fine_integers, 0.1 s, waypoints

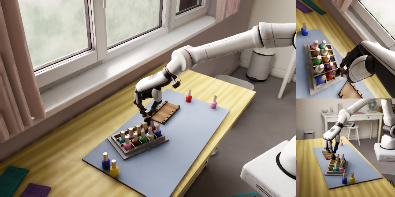R 562 388 108, 0 0 -100, 71 71 0, 4, tips 21 51 176, 34 76 179, 8 75 178, -14 61 79, -31 59 72. Camera -210 923 782, 69 -48 -54, -55 -83 3
56233,38788,10819,-11995,-28981,5,371,2108,5068,17613,3402,7630,17872,838,7508,17774,-1412,6090,7949,-3104,5941,7224

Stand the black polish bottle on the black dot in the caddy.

56235,38799,10565,-12048,-28975,-28,0,2377,6367,17214,3154,6701,17539,827,7118,17610,-1432,6130,7917,-3047,5936,7226
